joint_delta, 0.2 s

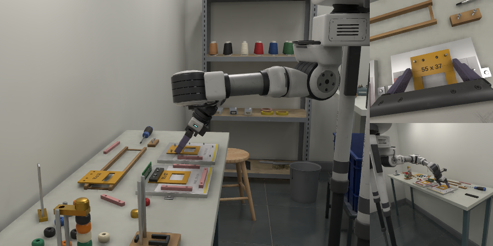R joints -27 89 104 128 132 89 -106, 659 -221 31, 56 0 -83, 1 -100 0, 103. Torso joints 668. Base. Camera 429 1196 425, 15 -97 -21, -99 -15 -1

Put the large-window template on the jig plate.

R501496507497507496499490
